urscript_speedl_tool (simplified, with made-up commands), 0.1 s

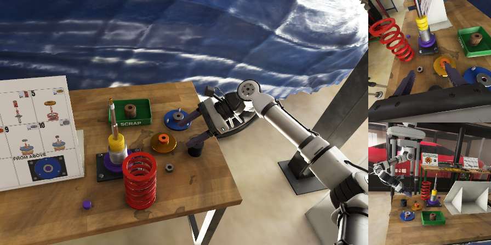R 68 599 520, -76 61 -22, -29 -1 96, 74. Camera 1446, 7 73 68, 99 -10 0

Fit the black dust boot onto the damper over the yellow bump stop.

speedl(in_tool([-0.168, 0.001, -0.115, 0.00, 0.00, 0.00]), a=5)
rq_move(84)
